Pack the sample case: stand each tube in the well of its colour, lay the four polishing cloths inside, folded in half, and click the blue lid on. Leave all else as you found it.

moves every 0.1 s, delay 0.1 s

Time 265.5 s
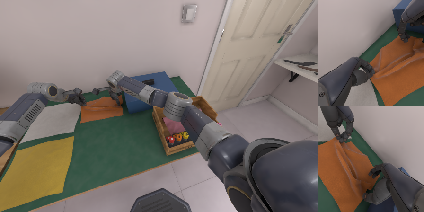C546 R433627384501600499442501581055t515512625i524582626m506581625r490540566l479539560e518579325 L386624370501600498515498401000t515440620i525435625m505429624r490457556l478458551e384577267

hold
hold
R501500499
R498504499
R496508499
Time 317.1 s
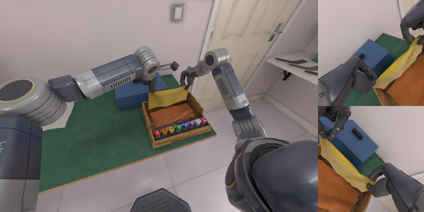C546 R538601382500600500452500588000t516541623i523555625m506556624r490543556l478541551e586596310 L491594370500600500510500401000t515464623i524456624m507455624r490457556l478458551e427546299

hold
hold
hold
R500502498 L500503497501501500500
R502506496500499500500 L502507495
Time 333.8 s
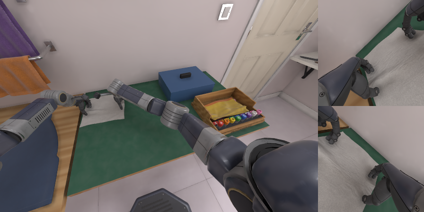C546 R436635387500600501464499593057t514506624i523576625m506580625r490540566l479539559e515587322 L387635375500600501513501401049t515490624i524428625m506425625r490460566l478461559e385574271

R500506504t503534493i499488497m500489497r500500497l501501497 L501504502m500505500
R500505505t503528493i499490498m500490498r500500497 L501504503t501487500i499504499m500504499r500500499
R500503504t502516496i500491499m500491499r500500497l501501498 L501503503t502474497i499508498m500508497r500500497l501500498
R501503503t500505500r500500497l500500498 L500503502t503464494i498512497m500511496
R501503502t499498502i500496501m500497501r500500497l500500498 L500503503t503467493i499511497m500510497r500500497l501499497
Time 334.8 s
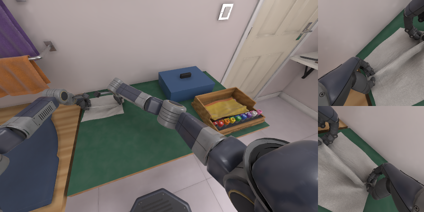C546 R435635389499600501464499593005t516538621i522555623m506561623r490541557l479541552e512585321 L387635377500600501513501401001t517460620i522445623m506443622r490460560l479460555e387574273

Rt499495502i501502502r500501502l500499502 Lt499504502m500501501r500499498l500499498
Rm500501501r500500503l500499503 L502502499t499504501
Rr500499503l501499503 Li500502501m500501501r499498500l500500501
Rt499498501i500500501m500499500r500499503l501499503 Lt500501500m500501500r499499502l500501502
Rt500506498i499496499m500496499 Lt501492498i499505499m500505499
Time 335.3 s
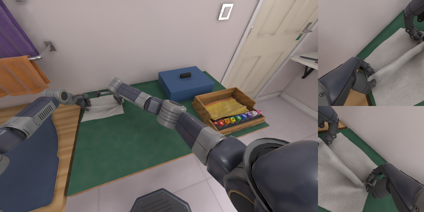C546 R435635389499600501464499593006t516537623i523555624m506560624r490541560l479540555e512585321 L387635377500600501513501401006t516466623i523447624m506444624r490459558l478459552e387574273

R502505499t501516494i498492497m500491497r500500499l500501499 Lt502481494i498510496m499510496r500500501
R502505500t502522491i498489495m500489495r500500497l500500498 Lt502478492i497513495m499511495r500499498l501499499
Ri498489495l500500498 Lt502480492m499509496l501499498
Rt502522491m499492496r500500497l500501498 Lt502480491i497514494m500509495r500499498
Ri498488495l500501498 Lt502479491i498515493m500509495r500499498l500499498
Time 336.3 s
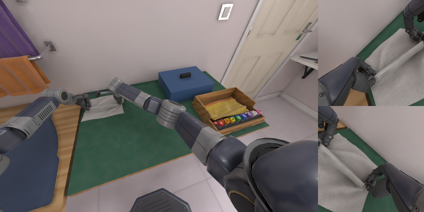C546 R435635390499600501464499593001t517538623i524554625m507555623r490542557l478542551e511584321 L387635377500600501513501401000t515461622i526452625m503451623r490457556l478458551e387574273

Rr500501499 Li495513494m502509495
Rt502524490i496486495 Lt504477490m502510495
R502505500m498490495 L500502500
R502504500i497486494 L500501499m501511494
R503503500t502525489 L500500499t502476490i492513494m497512494
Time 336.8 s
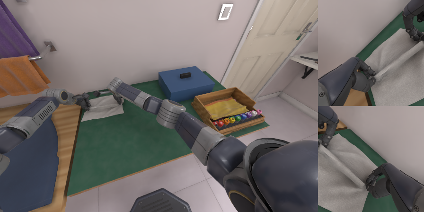C546 R435635390499600501464499593001t516538623i522553625m507554623r490543556l478542551e511584321 L387635377500600501513501401000t517461623i527452625m508451624r490457556l478458551e387574273

R503501499i497485494 L501498500
R503499499t502526489 L501496500
R503497500 L501494499t502475489m498513493
R502494500m500490495 L501491499
R502492499t503525489i497485493 L501490499
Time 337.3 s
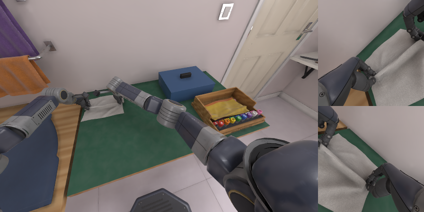C546 R435634389500600500464500593000t515539623i523553626m505553623r490543556l478542551e512584321 L387634377500600501513501401000t516460623i527452625m506451625r490457556l478458551e387574272

R502489499i497484493 L501488499
R502488499 L501487499
R501487499t503525489m500489495 L501488499
R501488499i494487494 L501489499
R502492499 L501492499
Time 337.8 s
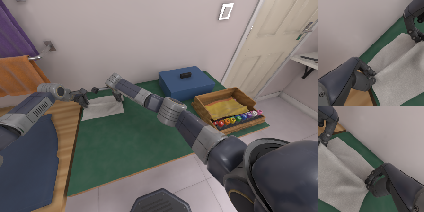C546 R435629389500600500464499593000t515540623i526550625m506553624r490543556l478542551e512582322 L387628377500600501513501401000t516460623i527452625m506451625r490457556l478458551e386571272

Rt503525488i495486494
Ri498484493
hold
Rm497489494
Rt504526488
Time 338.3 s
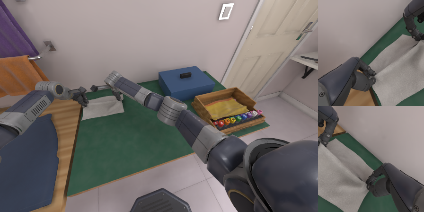C546 R436627389500600500464500593000t515540623i522552626m508553624r490543556l478542551e512581322 L387626377500600501513501401000t516460623i527452625m506451625r490457556l478458551e386570272

hold
R502500499 L500499498
hold
hold
hold
R502495499500499500500 L502495498
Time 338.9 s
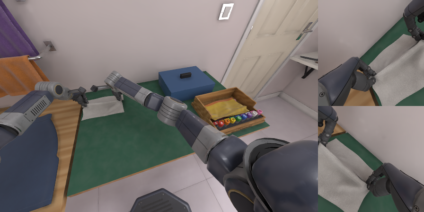C546 R436627389500600500464500593000t514541623i522552626m504552624r490543556l478542551e513582322 L387626376500600501513501401000t516460623i527452625m506451625r490457556l478458551e386570272

R503489498500498500500 L503489498e500494502
R503483497500498500500 L503483497e499490501
R503479496500497500500 L504480495500501500500e498490500
R503478496500496500500 L505478494e497489498
R505479495500496500500 L506478494
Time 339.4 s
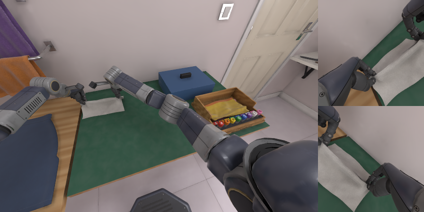C546 R436620388500600500460500592000t514541623i521552626m504552624r490543556l478542551e514580323 L388619375500600501512501401000t516460623i527452625m506451625r490457556l478458551e384567271

R506479494500497500500 L506479494
R506478494500498500500e506491504 L507479493
R507479492 L508481491499501500500
R508481490 L509481490
R510483490 L510482489
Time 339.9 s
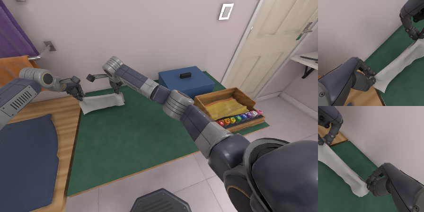C546 R439609385500600501456499590000t514541623i521552626m504552624r490543556l478542551e518577326 L391609371500600500512500401000t516460623i527452625m506451625r490457556l478458551e382560268

R510482490 L510482489
R509483491 L508484490
R507486492 L507486492
R506490493 L506489494
R505493495 L505492495
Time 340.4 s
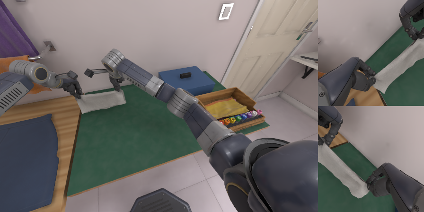C546 R443600381500600500456500590000t514541623i521552626m504552624r490543556l478542551e522577328 L395600367500600500512500401000t516460623i527452625m506451625r490457556l478458551e380556264

R503496497
hold
L501499499
R501499500
hold
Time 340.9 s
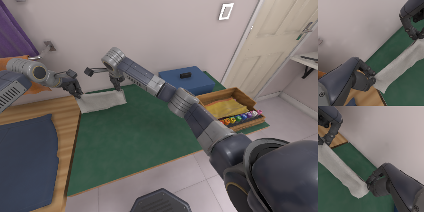C546 R443599380500600500457500590000t514541623i521552626m504552624r490543556l478542551e523577328 L396599366500600500512500401000t516460623i527452625m506451625r490457556l478458551e380555263

hold
hold
hold
hold
hold
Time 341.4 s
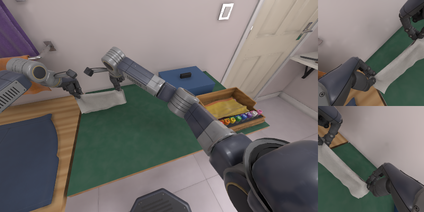C546 R443599380500600500456500590000t514541623i521552626m504552624r490543556l478542551e523577328 L396599366500600500512500401000t516460623i527452625m506451625r490457556l478458551e380555263

hold
hold
hold
hold
hold
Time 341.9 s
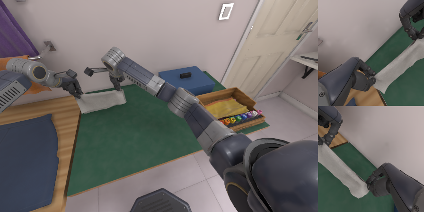C546 R443599380500600500456500590000t514541623i521552626m504552624r490543556l478542551e523577328 L396599366500600500512500401000t516460623i527452625m506451625r490457556l478458551e380555263

hold
hold
hold
hold
hold
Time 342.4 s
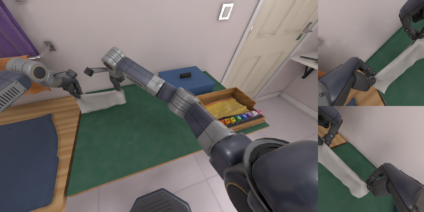C546 R443599380500600500456500590000t514541623i521552626m504552624r490543556l478542551e523577328 L396599366500600500512500401000t516460623i527452625m506451625r490457556l478458551e380555263

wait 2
R502499499 L502499499
R507497497 L507496497
R513494495500499500500 L513493495
R521491493 L520490493e501491500
R527489491500499500500 L526488492e502488501
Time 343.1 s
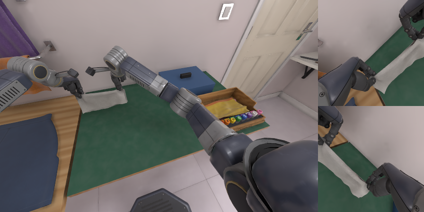C546 R447597379500600500456500590000t514541623i521552626m504552624r490543556l478542551e526577328 L399597364500600500512500401000t516460623i527452625m506451625r490457556l478458551e380554263

R528488490499498500500 L528487491e502488500
R528488491499498500500 L528486490500501500500
R529489492500498500500e523502503 L528487491
R529490493e523503502 L529488492
R530492494499499500500e522503501 L529490494
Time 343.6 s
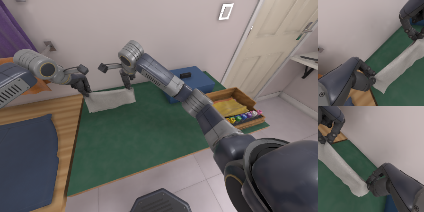C546 R460592374500600500453499588000t514541623i521552626m504552624r490543556l478542551e538580330 L412591360500600500511500401000t516460623i527452625m506451625r490457556l478458551e380548263

R530493495499499500500 L530492495500501500500
R530494497 L531493497
R531496498 L531495498
R531497500 L531496500
R531498501 L531497501e514492516
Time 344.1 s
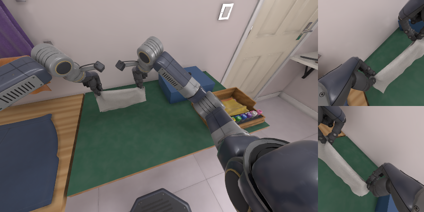C546 R478589372499600500452500588000t514541623i521552626m504552624r490543556l478542551e550583330 L430587358500600500510500401000t516460623i527452625m506451625r490457556l478458551e384544268

R531498502 L531498501
R531499502 L531498500
R531499501e522502495 L530498501
R530498501e522502494 L530498501
R531498501 L530498501
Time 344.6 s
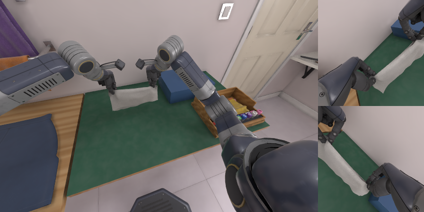C546 R494588373500600500452500588000t514541623i522552626m504552624r490543556l478542551e561586327 L446586359500600500510500401000t516460623i527452625m506451625r490457556l478458551e392541276

R531499501 L530498501
R530499502 L530498501
R530498501 L531498501e521495515
R530498501 L531499501
R530499501 L530498501
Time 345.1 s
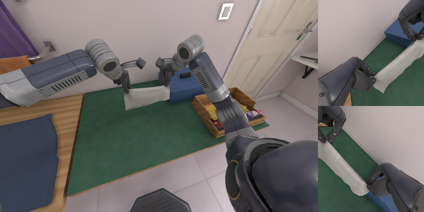C546 R511588374499600500452500588000t514541623i522552626m504552624r490543556l478542551e571589322 L463586360500600500510500401000t516460623i527452625m506451625r490457556l478458551e402539285

R530499501 L530498501
R530498501 L530498501
R530498501500500499500 L530498500e524498512
R529498501 L529498500e525497511
R527498501 L526498500e523499510
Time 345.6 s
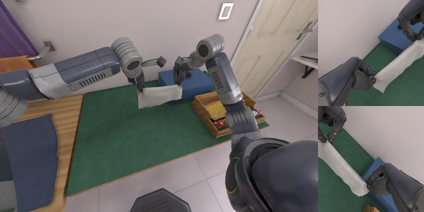C546 R527587375500600500452500588000t514541623i521552626m504552624r490543556l478542551e579591317 L480585361500600500510500401000t516460623i527452625m506451625r490457556l478458551e414538292

R523499500 L523499500e519501508
R517499500 L517499500
R511499500 L511498500
R505499499 L505499499
hold
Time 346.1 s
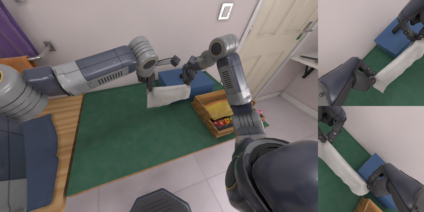C546 R537587376500600500452500588000t514541623i521552626m504552624r490543556l478542551e584592314 L490585362500600500510500400000t516460623i527452625m506451625r490457556l478458551e423538295

hold
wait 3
R498499499 L498499499
R497499499
hold
L499499498
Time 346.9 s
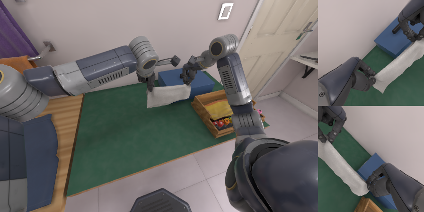C546 R537587376500600500452500588000t514541623i521552626m504552624r490543556l478542551e584592314 L490585362500600500510500401000t516460623i527452625m506451625r490457556l478458551e423538295

hold
hold
B500496500
L499499499 B499488500
B499478500
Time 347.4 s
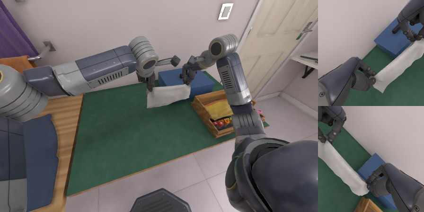C546 R537587376500600500452500588000t514541623i521552626m504552624r490543556l478542551e585592314 L490585362500600500510500400000t516460623i527452625m506451625r490457556l478458551e424538295

B498469500
B498460500
B497453500
B497447499
B497443499
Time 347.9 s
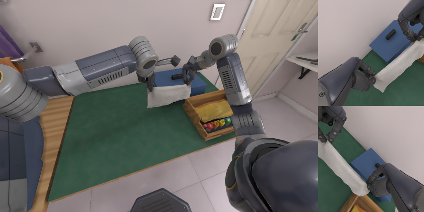C546 R537587376500600500452500588000t514541623i521552626m504552624r490543556l478542551e585592314 L490585362500600500510500400000t516460623i527452625m506451625r490457556l478458551e424538295

B497439500
B496438500
B496438500
B497439499
B497442499
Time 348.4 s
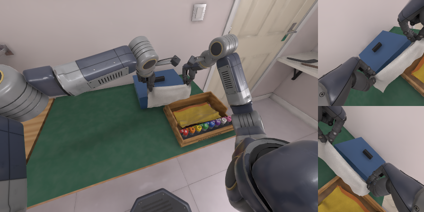C547 R537587376500600500452500588000t514541623i521552626m504552624r490543556l478542551e584592314 L490585362500600500510500400000t516460623i527452625m506451625r490457556l478458551e423538295

B497447500
B497454500
B498461500
B498469500
B499478500
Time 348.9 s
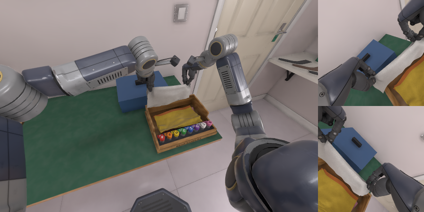C547 R536587376500600500452500588000t514541623i521552626m504552624r490543556l478542551e583592314 L489585361500600500510500401000t516460623i527452625m506451625r490457556l478458551e422538295

B500488500
hold
hold
hold
hold
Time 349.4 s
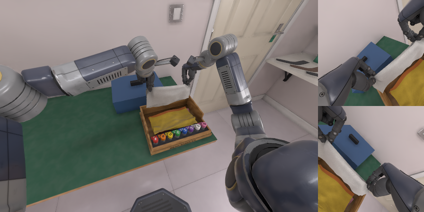C547 R536587376500600500452500588000t514541623i521552626m504552624r490543556l478542551e584592314 L489585362500600500510500401000t516460623i527452625m506451625r490457556l478458551e423538295

hold
hold
hold
hold
hold
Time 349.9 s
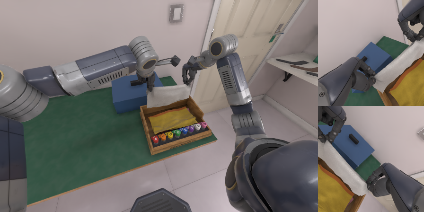C546 R537587376500600500452500588000t514541623i521552626m504552624r490543556l478542551e584592314 L489585362500600500510500401000t516460623i527452625m506451625r490457556l478458551e423538295

hold
hold
hold
hold
hold
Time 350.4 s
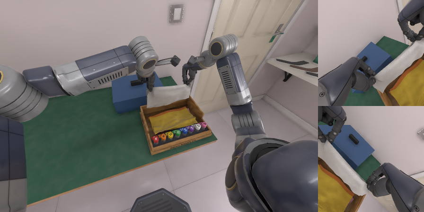C546 R537587376500600500452500588000t514541623i521552626m504552624r490543556l478542551e584592314 L489585362500600500510500400000t516460623i527452625m506451625r490457556l478458551e423538295

hold
hold
hold
R500503499 L500504499
R500508500 L500508499
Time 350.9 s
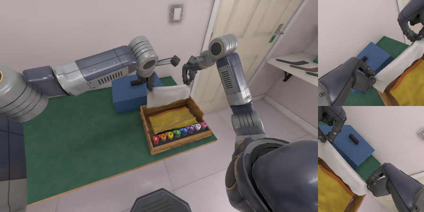C546 R537587376500600500452500588000t514541623i521552626m504552624r490543556l478542551e584592314 L489585362500600500510500401000t516460623i527452625m506451625r490457556l478458551e423538295

R500513500 L500514500
R500516500500499500500 L499518500500501500500
R499519500 L499520500
R499519500501499500500 L499519500
R500518501501499500500 L499520500e500508502
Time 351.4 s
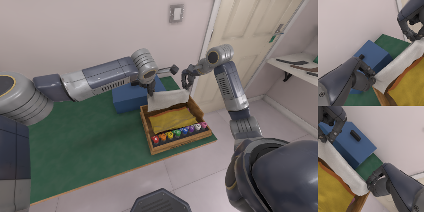C546 R537596376500600499451501587000t514541623i521552626m504552624r490543556l478542551e584597311 L490594362500600500509500400000t516460623i527452625m506451625r490457556l478458551e423542296

R500518500 L499519500
R500518499 L500519499
R501518497500499500500 L501519497500501499500
R502517494 L501518493
R503516490 L502516490
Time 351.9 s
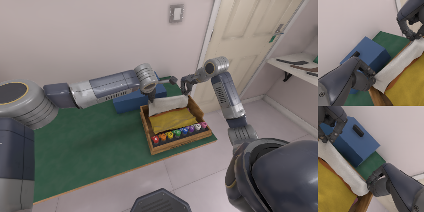C546 R537606376500600500450500587000t514541623i521552626m504552624r490543556l478542551e583604306 L490605362500600500508500400000t516460623i527452625m506451625r490457556l478458551e422547297

R503514487 L503515487e501503501
R504513486 L504514485
R504511485 L504512484
R504510484e503510485 L504512484
R504510484 L504511483
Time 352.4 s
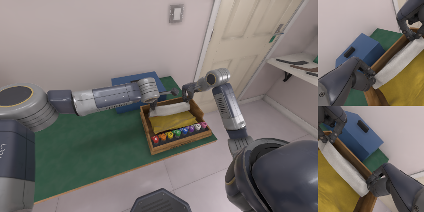C546 R539614370500600500450500587000t514541623i521552626m504552624r490543556l478542551e583612298 L492613355501600500508500400000t516460623i527452625m506451625r490457556l478458551e422550298

R505509483 L504510482
R505508482 L504509482
R504509482 L505509482
R504509483 L505510482e503500501
R505508483 L505510483e503500501
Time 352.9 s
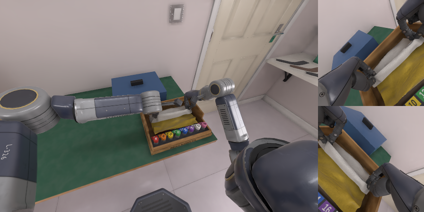C546 R542620361500600500450500587000t514541623i521552626m504552624r490543556l478542551e582618288 L495619346501600500508500400000t516460623i527452625m506451625r490457556l478458551e422552298

R505507484 L504508484
R504507487 L503507486
R502505490 L502506489
R501503493 L501504492
R501501496
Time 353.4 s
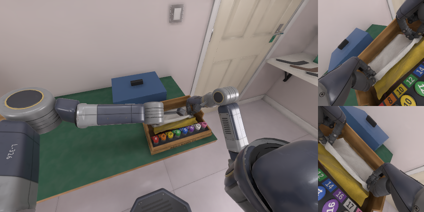C546 R544623354500600500450500587000t514541623i521552626m504552624r490543556l478542551e580623280 L497623339501600500508500400000t516460623i527452625m506451625r490457556l478458551e423553299

hold
hold
R500499497 L500499497
R501499495 L501499495500500501500
R502499492 L502499493
R503499491 L503499491
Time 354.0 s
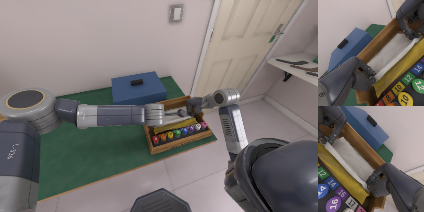C546 R544623353500600500450500587000t514541623i521552626m504552624r490543556l478542551e579624279 L497623338500600500508500400000t516460623i527452625m506451625r490457556l478458551e423554299

R503499491 L503499491
R502499492 L502499492
R501499494 L501499494
R501499496500500499500 L501499495
R500499497
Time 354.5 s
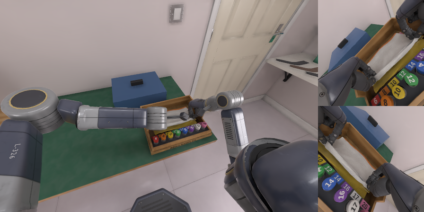C546 R546623349500600500450500587000t514541623i521552626m504552624r490543556l478542551e578625276 L499623335500600500508500400000t516460623i527452625m506451625r490457556l478458551e424554299

hold
hold
hold
R500499499502500501500 L499499499502500501500
R500498500504500501500 L499499500504500501500
R499498500506500502500 L499498500506500502500
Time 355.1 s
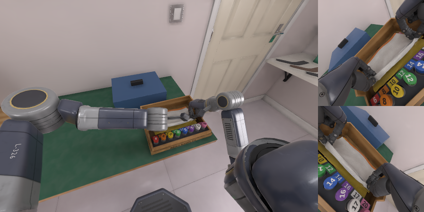C546 R546623349500600501450499587000t514541623i521552626m504552624r490543556l478542551e578626275 L499623334499600501508501400000t516460623i527452625m506451625r490457556l478458551e425554299

R499498500508500503500 L498498500508499502500e506495501
R499498499509500503500 L499498500509500503500
R499497500509500502500 L499498500508500503500
R499498500508500502500 L498498500508500503500
R500498500508500503500 L499498500508500502500
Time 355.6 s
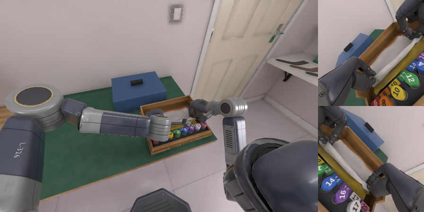C546 R545622350496599515450485585000t514541623i521552626m504552624r490543556l478542551e571630268 L498622335495599515508515401000t516460623i527452625m506451625r490457556l478458551e428552300

R500498500508500503500 L499499500508500502500
R499498500509500503500 L499499500509500503500
R499498500509500503500 L499498500509500503500
R499498500508500502500 L499498500508500503500e509499502
R499498500508500502500e480503488 L498498500508500503500
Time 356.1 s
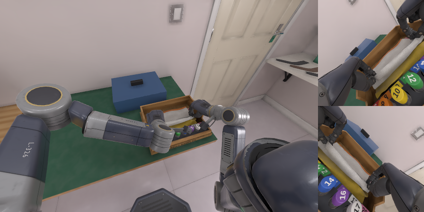C546 R545622351490595530452469582000t514541623i522552626m504552624r490543556l478542551e561634261 L498621337490595530507531405000t516460623i527452625m506451625r490457556l478458551e432552301

R499498500508500503500 L498499500508500502500
R500498500508500503500 L499499500508500502500e509500501
R500498500507500502500 L500498500507500502500
R500499500505501501500 L499499500505500502500
R499499500503501501500 L499499500503500501500
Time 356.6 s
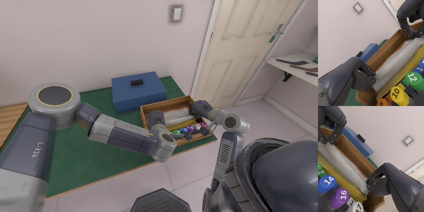C546 R545621352486589543453456576000t514542623i522552626m504552624r490543556l478542551e549636256 L498620338487589543505544411000t516460623i527452625m506451625r490457556l478458551e437552301

R499499499502500501500
L499500499
hold
hold
R500496500498500499500 L499496499498500499500
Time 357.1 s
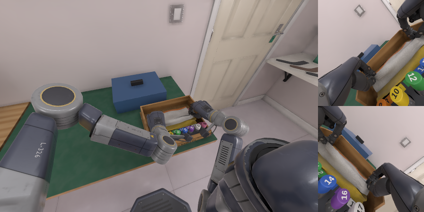C546 R545621352485587546454452575000t514542623i522552626m504552624r490543556l478542551e546636255 L497620338486588546505547412000t516460623i527452625m506451625r490457556l478458551e437553302

R499492501496500498500 L499492501496500499500
R498489502493500497500e537496518 L498488503494500498500
R498486503491500497500 L498485503492500497500
R498485504491500497500 L498484503491500497500
R499485503491500497500 L499484503490500497500e487486495
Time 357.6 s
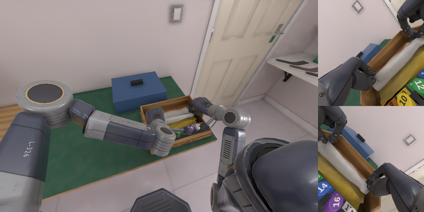C546 R544617353489592537452462579000t514542623i522552626m504552624r490543556l478542551e561634262 L497616339488592538506538408000t516460623i527452625m506451625r490457556l478458551e432549301

R499484502491500497500 L499484502490500497500
R499483501490500497500 L499484501491500497500
R499484500490500497500 L499484500491500497500
R499484500491499497500 L499484499491501496500
R500483499491499496500 L499483498491500496500
